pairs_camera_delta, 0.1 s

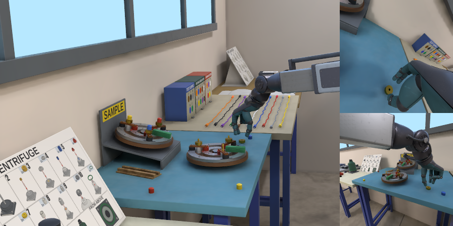R 281 76 1866, 4 98 21, -63 -14 76, 36, tips 14 22 122, 24 72 123, 7 73 123, -9 31 79, -18 33 70. Base. Camera 1369, -4 -98 -21

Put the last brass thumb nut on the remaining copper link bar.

position x=+0 y=+13 z=+2 rotation rx=-0.4 ry=-0.4 rz=+0.1 grip=-1 thumb thumb_x=-1 thumb_y=+0 thumb_z=+0 ring ring_x=+0 ring_y=+0 ring_z=-1 little little_x=+1 little_y=+0 little_z=+1 | base forward=+0 left=+0 turn_left=+0.0
